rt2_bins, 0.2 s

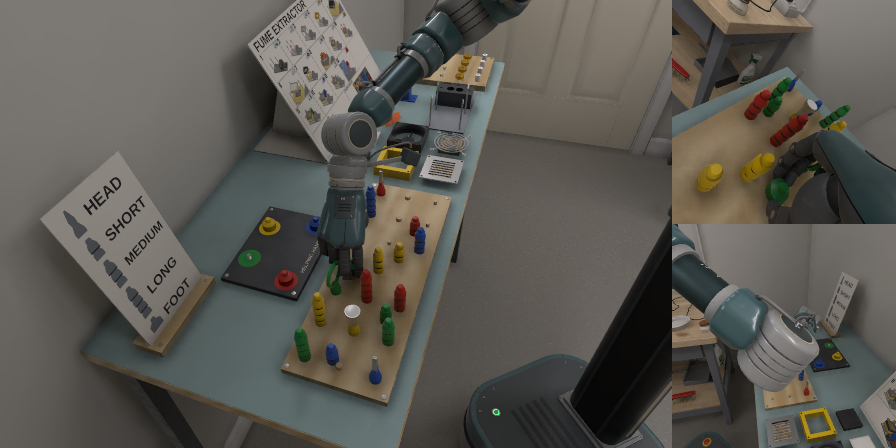R 443 -234 848, 0 -1 -100, 50 87 -1, 23, tips 15 27 124, 24 65 125, 6 65 125, -10 40 66, -21 39 59. Base. Camera 639 293 1487, -22 -69 -69, -93 36 -7

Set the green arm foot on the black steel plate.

0 128 128 128 128 128 128 210 128 130 128 128 125 128 128 125 128 128 128 128 128 128 128 128 128 128
